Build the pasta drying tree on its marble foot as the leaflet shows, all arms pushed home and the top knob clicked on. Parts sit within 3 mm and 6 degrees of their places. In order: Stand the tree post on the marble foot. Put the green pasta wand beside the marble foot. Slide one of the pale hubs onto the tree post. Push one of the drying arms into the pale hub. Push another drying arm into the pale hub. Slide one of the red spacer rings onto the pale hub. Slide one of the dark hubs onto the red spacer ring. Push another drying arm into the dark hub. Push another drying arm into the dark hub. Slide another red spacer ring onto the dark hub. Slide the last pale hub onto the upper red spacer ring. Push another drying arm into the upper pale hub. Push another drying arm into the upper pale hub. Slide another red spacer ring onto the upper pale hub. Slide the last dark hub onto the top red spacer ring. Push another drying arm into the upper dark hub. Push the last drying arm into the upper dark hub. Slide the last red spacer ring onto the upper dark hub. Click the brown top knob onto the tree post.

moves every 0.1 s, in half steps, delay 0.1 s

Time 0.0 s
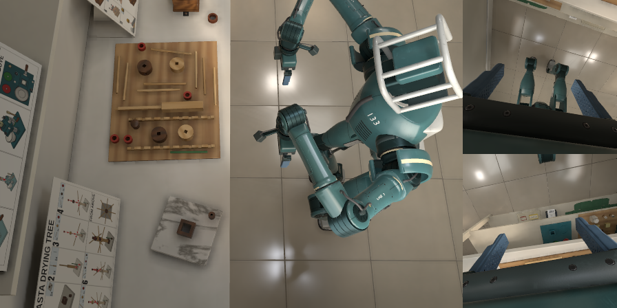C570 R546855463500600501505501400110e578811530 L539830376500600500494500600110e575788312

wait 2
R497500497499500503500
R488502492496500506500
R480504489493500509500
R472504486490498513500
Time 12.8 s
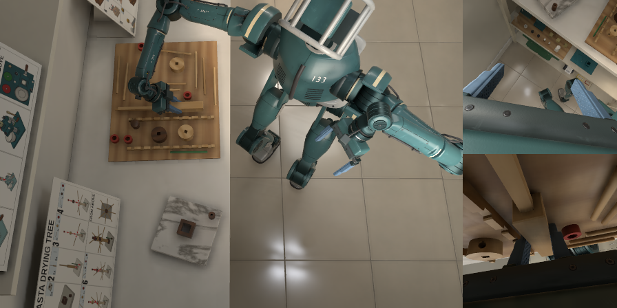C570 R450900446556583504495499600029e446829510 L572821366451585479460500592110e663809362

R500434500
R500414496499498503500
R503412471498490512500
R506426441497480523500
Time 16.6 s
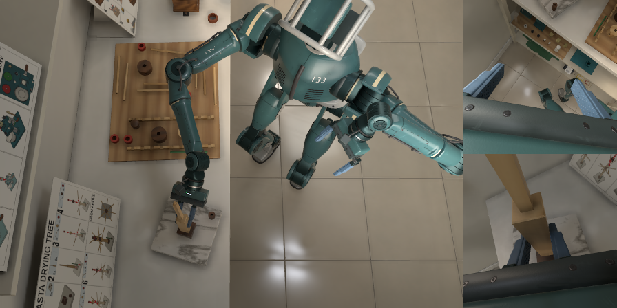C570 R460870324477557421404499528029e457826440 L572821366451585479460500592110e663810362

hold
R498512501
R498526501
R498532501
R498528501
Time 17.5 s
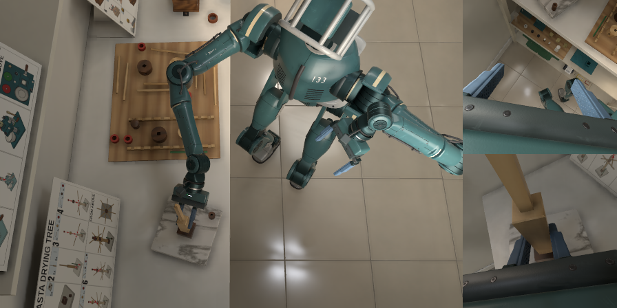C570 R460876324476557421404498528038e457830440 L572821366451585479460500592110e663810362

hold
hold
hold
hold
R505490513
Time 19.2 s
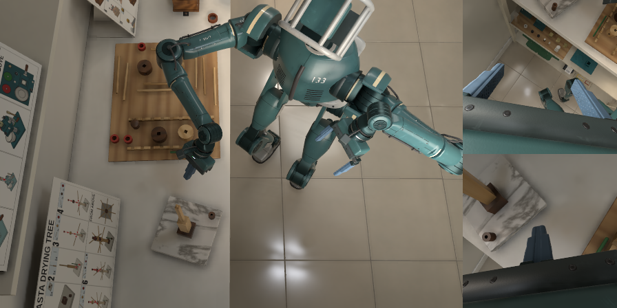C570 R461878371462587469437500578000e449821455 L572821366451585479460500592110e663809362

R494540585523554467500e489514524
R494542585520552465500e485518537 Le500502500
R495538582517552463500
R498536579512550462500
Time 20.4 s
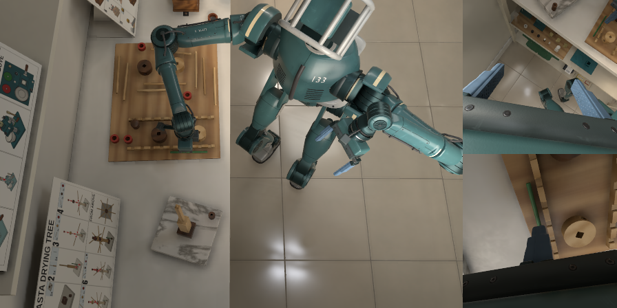C570 R460891401499600501498499600000e443829473 L572821366451585479460500592110e663809362

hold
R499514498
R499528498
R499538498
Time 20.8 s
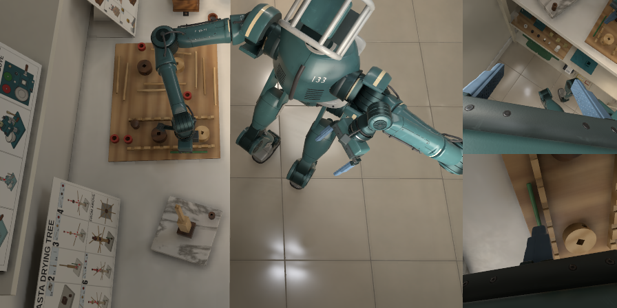C570 R460894400499600501498499600000e443830473 L572821366451585479460500592110e663809362

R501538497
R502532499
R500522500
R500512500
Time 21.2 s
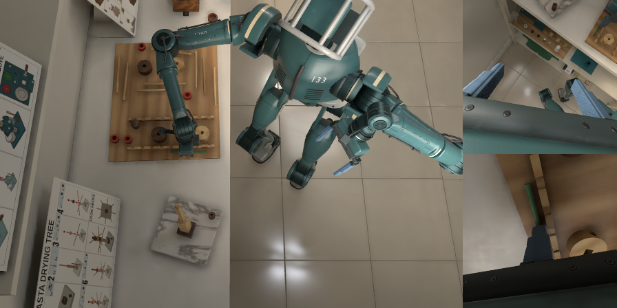C570 R460901400499600501498499600000e444833472 L572821366451585479460500592110e663809362

hold
R500504496
R500504489
R501504487
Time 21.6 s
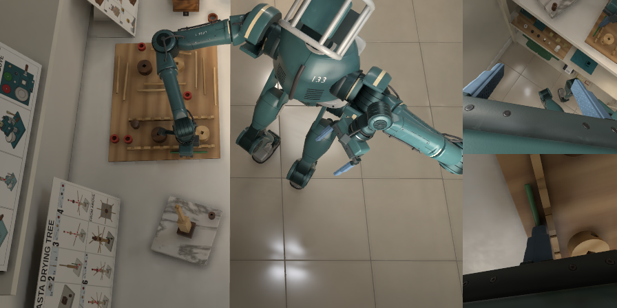C570 R460901399499600501498499600000e444833471 L572821366451585479460500592110e663809362

R500504489
hold
R501502497
R500494500
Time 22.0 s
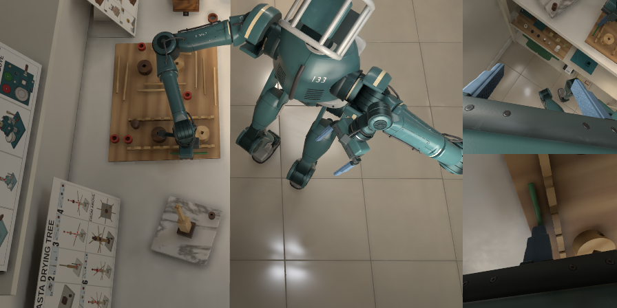C570 R460901398499600501498499600000e444833470 L572821366451585479460500592110e663809362

R500484500500500500523
R501470502
R500462504
R500464506
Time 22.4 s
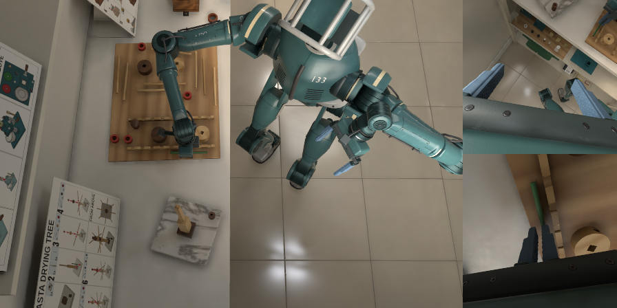C570 R460896398499600501498499600017e444831471 L572821366451585479460500592110e663809362

R500470506
R500482504
hold
hold
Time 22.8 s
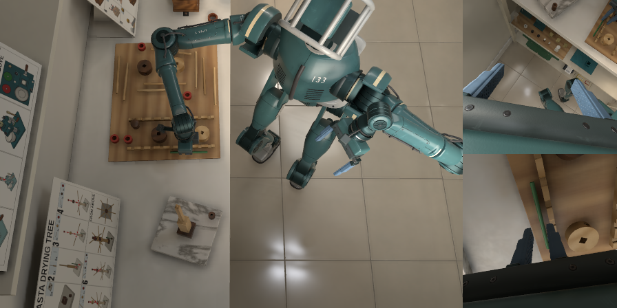C570 R460891399499600501498499600023e443829472 L572821366451585479460500592110e663809362

R502496499502490499488
R504492500501478497500
R508486499500460496500e499488503
R510480502500446496500
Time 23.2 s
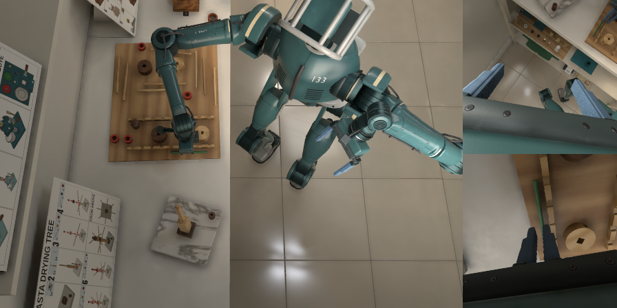C570 R461890399500600501482499598011e443828471 L572821366451585479460500592110e663809362

R512478502501436493500
R513480501503432492500
R513482501504432494500
R512484504504430494500
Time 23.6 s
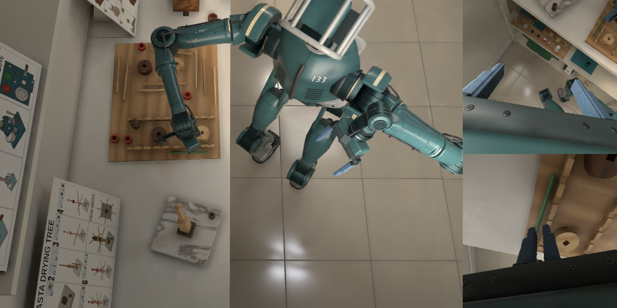C570 R463886399504600504444499583011e444827471 L572821366451585479460500592110e663809362

R512486504504430494500
R512488502507430495500
R512490502507432497500
R510492502507432497500
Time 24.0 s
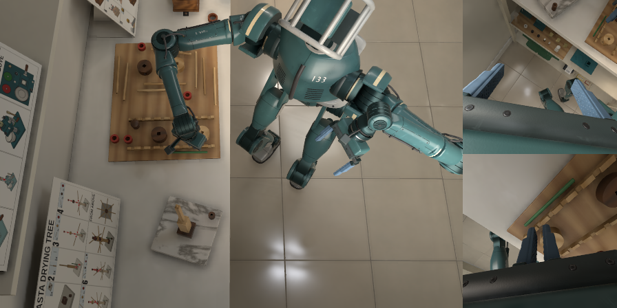C570 R466883400504599511408499540011e445826466 L572821366451585479460500592110e663809362

R509494505507432497500e506490482
R509496505508430499500e506486482
R510498502506430500500
R509500501507432501500
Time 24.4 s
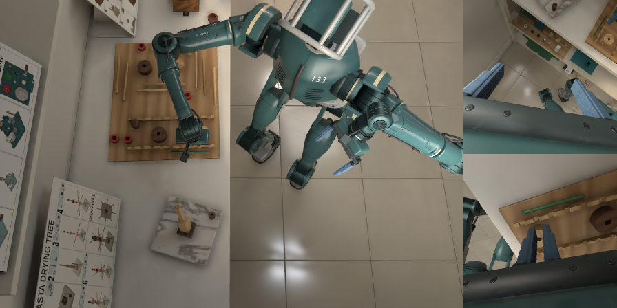C570 R468882400499599517400500497011e445825463 L572822366451585479460500592110e663809362

R507502501507432501500
R507506501508430503500
R507508501508432503500
R506508500507432506500
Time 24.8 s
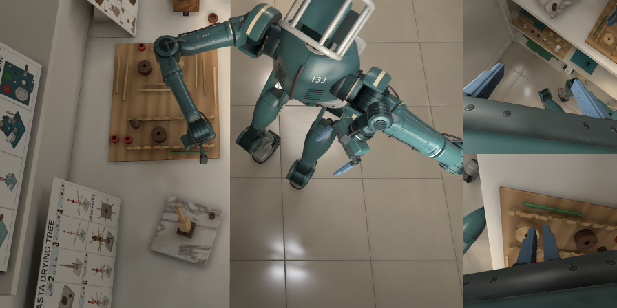C570 R469883401488597520414500449011e447824460 L572821366451585479460500592110e663809362

R506510500505432507500
R508512499505432507500
R507516497505432507500
R507518497503432507500
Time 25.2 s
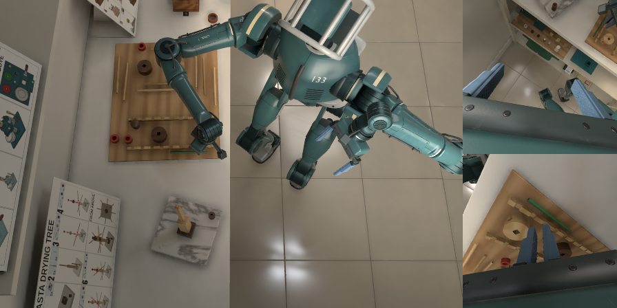C570 R471885400474596514454500411011e447824457 L572821366451585479460500592110e663809362

R507520497503434507500e499492503
R507520497502438506500e498494505
R505514496500454504500
R504510498500470504500
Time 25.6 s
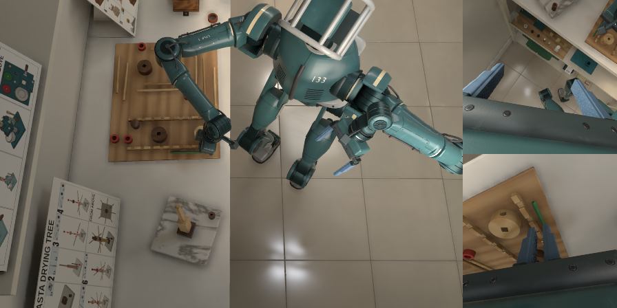C570 R472889399466594502495501400011e447824458 L572821366451585479460500592110e663809362

R502506499501486502500
hold
hold
hold
R496488500498500496489
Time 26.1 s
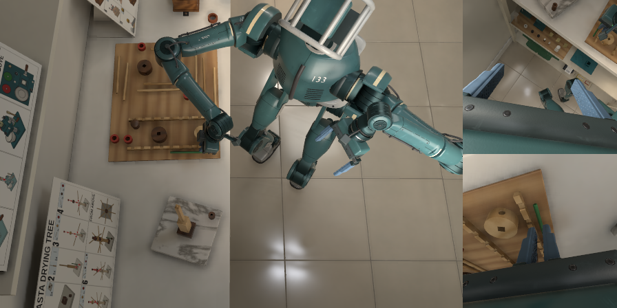C570 R473890399465594500502501400011e447824458 L572821366451585479460500592110e663809362

R487474501500500489500
R472462501500500478500
R460464502499500468500
R451498501502500462500
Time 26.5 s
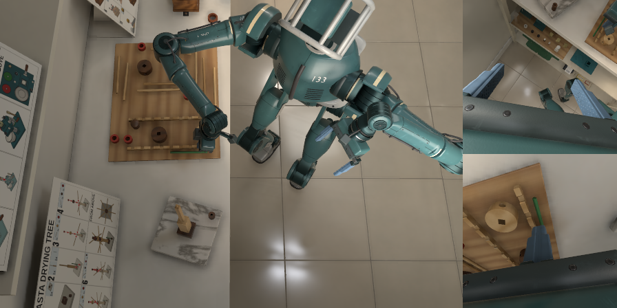C570 R469884399475597500502500400000e445822466 L572821366451585479460500592110e663809362

R452534500502500462500
R468546501500500474500
R481534501498500486500
R494518500500500494500
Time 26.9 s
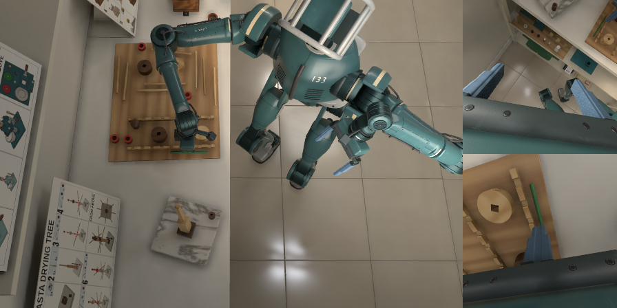C570 R460890400498600500502500400000e443827473 L572821366451585479460500592110e663809362

hold
hold
hold
R500512500
R500526500
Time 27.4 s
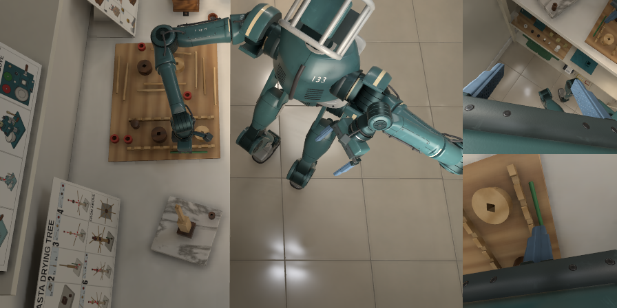C570 R460891400500600500502500400000e443828473 L572821366451585479460500592110e663809362

R500538500
R501540502
R500532500
R500522500
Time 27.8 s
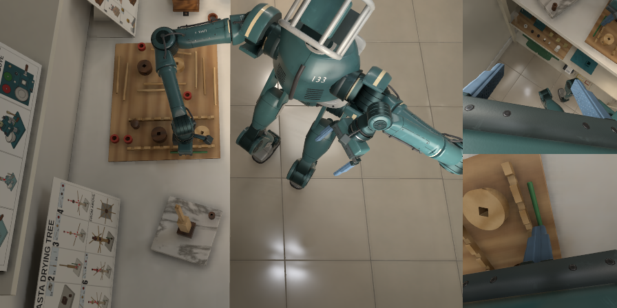C570 R460899400500600501502501400000e443831472 L572821366451585479460500592110e663809362

R500512500
hold
R500504496
R501502491
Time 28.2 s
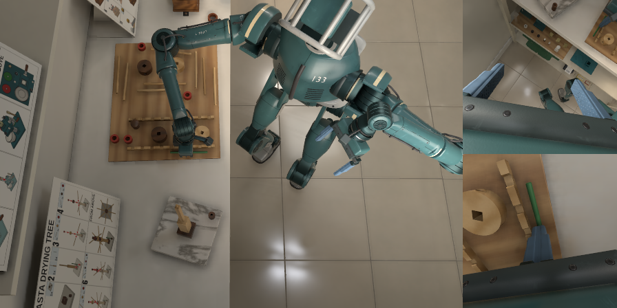C570 R460901400499600500502500400000e444831472 L572821366451585479460500592110e663809362

R501502491
R501504491
hold
R501502497
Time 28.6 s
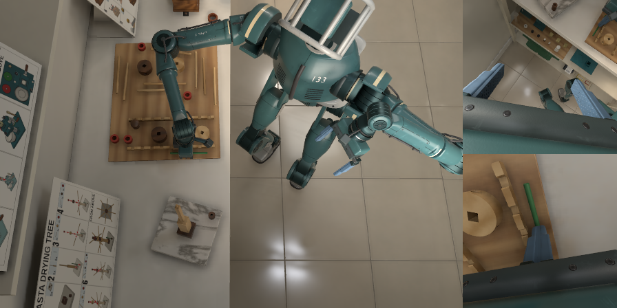C570 R460901398499600500502500400000e444831470 L572821366451585479460500592110e663809362

R500494500
R501484502500500500523
R499470503
R500462504
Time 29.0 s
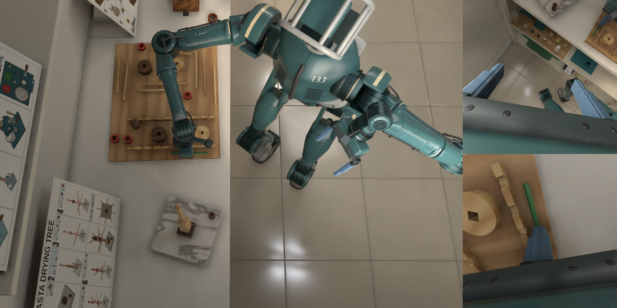C570 R460900398499600500502500400000e444831470 L572821366451585479460500592110e663809362

R500462504
R500470506
R499482503
hold
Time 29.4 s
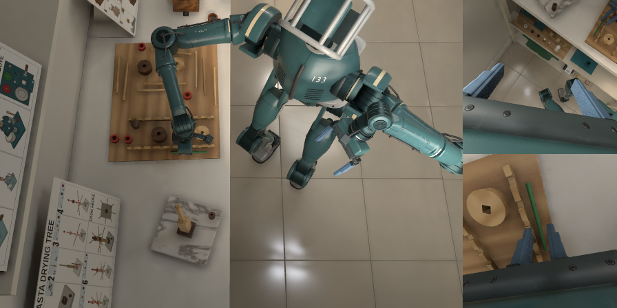C570 R460892399499600500502500400023e443828472 L572821366451585479460500592110e663809362

hold
hold
R502500504502500499477
R500500506
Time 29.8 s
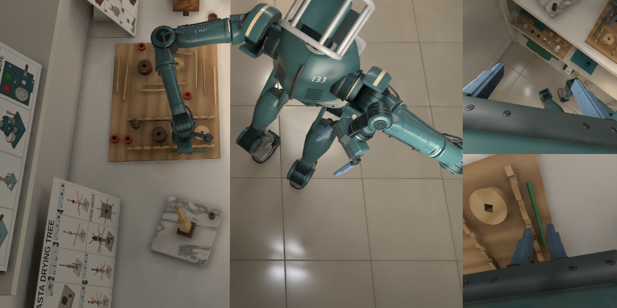C570 R460891399499600501502501400022e443828472 L572821366451585479460500592110e663809362

hold
R499500503
hold
hold
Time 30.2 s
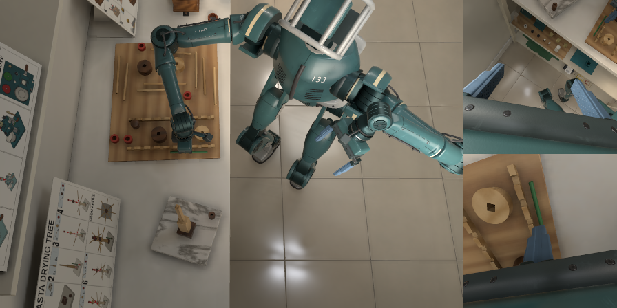C570 R460891400500600501502501400000e443828472 L572821366451585479460500592110e663809362

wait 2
R500514500
R500528500
R501538502e500508500
R500538500498500501500
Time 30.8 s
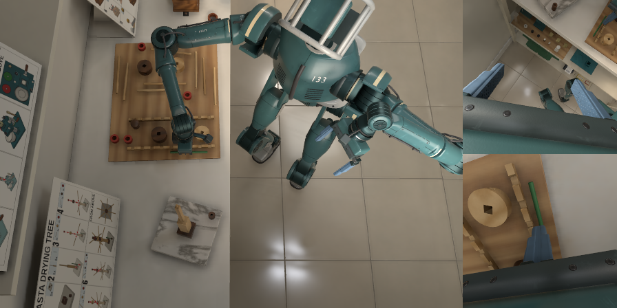C570 R460896400500600501502501400000e443829472 L572821366451585479460500592110e663809362

R500532500
R500524500
R500512500
hold
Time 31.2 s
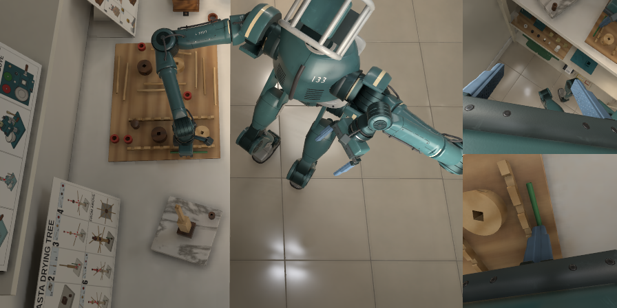C570 R460901400499600500502500400000e444831472 L572821366451585479460500592110e663809362

R500504496
R500504494
R501504491
R501504491
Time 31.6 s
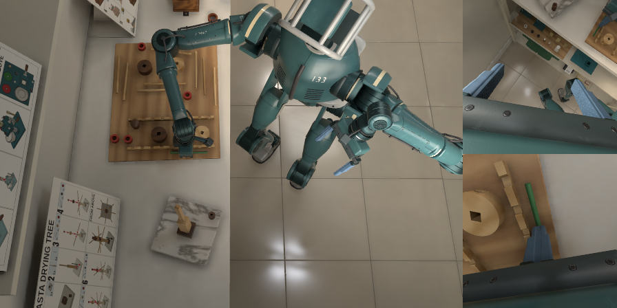C570 R460901399499600500502500400000e444831471 L572821366451585479460500592110e663809362

hold
R499502498
R500494500
R500484500499500498523
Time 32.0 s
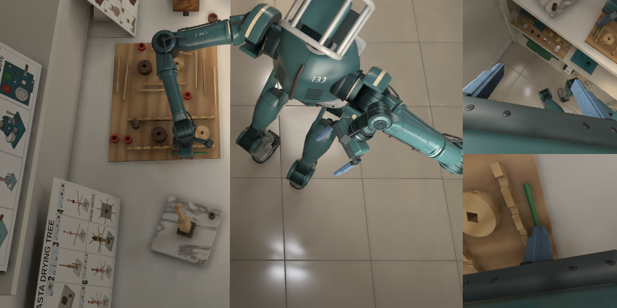C570 R460901398499600501502501400000e444831470 L572821366451585479460500592110e663809362

R501470502
R500464504500500500500
R500464506
R500470504
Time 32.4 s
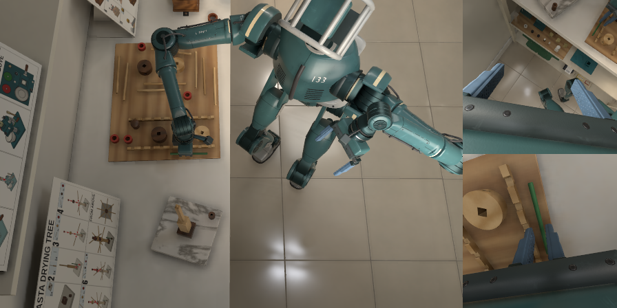C570 R460894399500600500502500400023e443828472 L572821366451585479460500592110e663809362

R499482503
hold
R500500500
hold
R500498500500500500490
